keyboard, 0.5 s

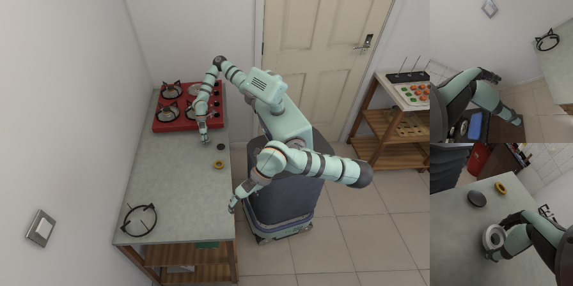R -161 1089 1047, 0 100 0, 0 0 -100, 55, tips 13 5 105, 20 73 106, 5 71 106. L 25 733 410, 0 100 0, 87 0 50, 81, tips 13 10 103, 18 -89 104, 3 -90 105. Base. Camera 1118, -7 73 68, 100 9 0

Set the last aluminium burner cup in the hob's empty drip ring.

R> x19 thumb 1 22 -3 index 0 -10 -1 middle 0 -9 -2
